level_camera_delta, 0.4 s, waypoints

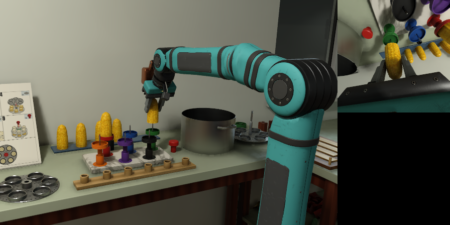R -50 325 1344, -24 86 44, -89 0 -46, 41. Camera 505, 1 24 97, 100 -3 0

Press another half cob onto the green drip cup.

R500540500500500500490
